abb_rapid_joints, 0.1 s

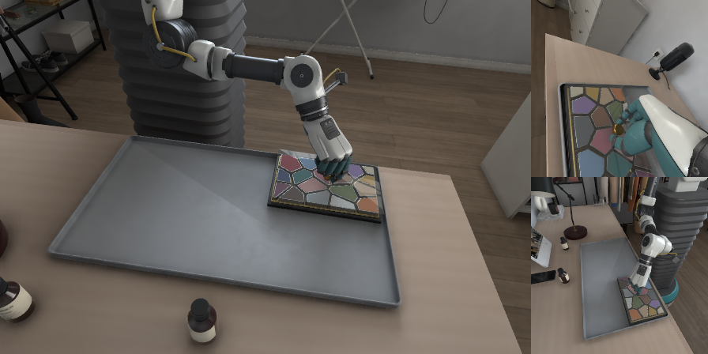R joints 4 14 86 -12 -63 46, 454 -388 50, 1 0 -100, 76 -65 0, 7, tips 15 32 124, 16 63 125, 7 45 62, -10 42 56, -22 41 51. Torso joints 429. Base. Camera 394 -935 544, -11 71 -70, 98 20 5
MoveAbsJ [4.3,14.1,86.4,-11.7,-62.8,46.1], vmax, fine, tool0;
g_MoveTo 7.5;
Set_thumb [15.5,31.5,124.0];
Set_index [15.6,62.9,125.1];
Set_middle [6.8,45.1,62.1];
Set_ring [-10.1,42.4,56.2];
Set_little [-21.6,41.4,51.1];
Set_torso [429.5];
Set_base [0.0,0.0,0.0];

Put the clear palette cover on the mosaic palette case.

MoveAbsJ [4.2,13.8,84.6,-11.9,-61.5,46.4], vmax, fine, tool0;
g_MoveTo 0.0;
Set_thumb [16.3,42.7,121.7];
Set_index [17.2,52.2,122.1];
Set_middle [6.8,45.2,62.1];
Set_ring [-10.6,41.9,56.7];
Set_little [-21.1,40.9,51.3];
